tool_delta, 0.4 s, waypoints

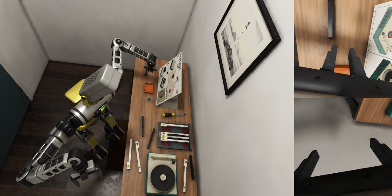R -180 1089 133, 23 91 -36, 93 -9 37, 110. L 179 1299 1066, 6 97 25, 97 0 -24, 25. Base. Camera 1404, 10 85 51, 99 -11 0

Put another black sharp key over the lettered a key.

R500500500 L587451535506500479500 B500500500
